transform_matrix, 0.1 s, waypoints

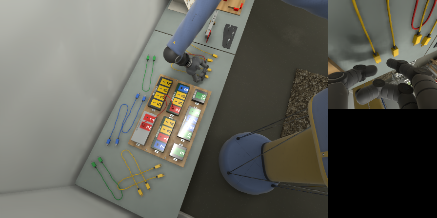R 521 -479 901, -64 -6 -76, -44 -79 43, 0, tips 0 -22 168, 15 18 178, -15 -26 118. Base. Camera 703 134 2005, 6 -32 -95, -100 -4 -5
matrix: 0.628 -0.440 -0.642 0.521 -0.611 -0.790 -0.056 -0.479 -0.482 0.427 -0.765 0.901; gripper: 0.000; thumb: 0.000 -0.022 0.168; index: 0.015 0.018 0.178; middle: -0.015 -0.026 0.118
base: 0.000 0.000 0.000

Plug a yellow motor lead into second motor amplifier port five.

matrix: 0.631 -0.442 -0.637 0.521 -0.610 -0.791 -0.056 -0.478 -0.479 0.424 -0.769 0.895; thumb: 0.000 -0.021 0.167; index: 0.015 0.017 0.177; middle: -0.015 -0.025 0.118
